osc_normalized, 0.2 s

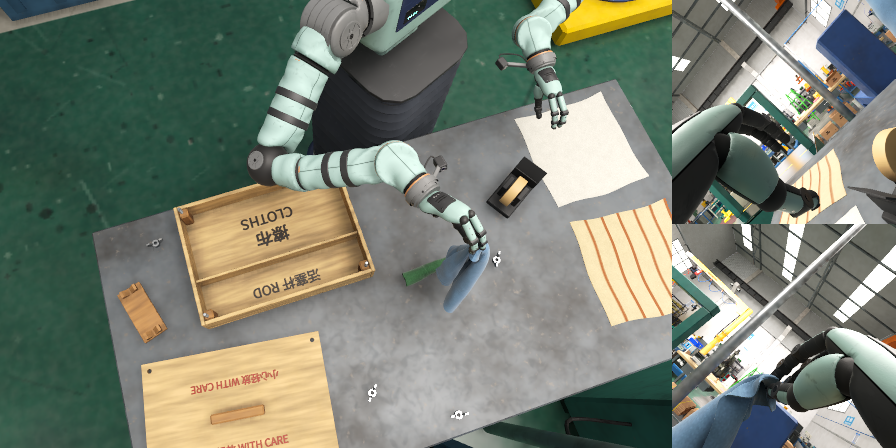R 530 -358 1250, 84 -6 -53, 53 -4 85, 0, tips 13 37 103, 18 50 104, 3 39 104. L 431 79 1042, 58 -27 -77, -69 32 -64, 54, tips 13 -6 105, 18 -73 105, 3 -73 105. Base. Camera 538 -700 2091, -22 21 -95, 67 74 1

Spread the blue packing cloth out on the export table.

[0.000, 0.000, 0.000, 0.000, 0.000, 0.000, 1.00, 0.000, 0.000, 0.000, 0.000, 0.000, 0.000, 0.000, 0.000, 0.000, 0.000, 0.000, 0.000, 0.000, 0.000, 0.000, -0.36, 0.000, 0.000, 0.000, 0.000, 0.000, 0.000, 0.000, 0.000, 0.000, 0.000, 0.000, 0.000]
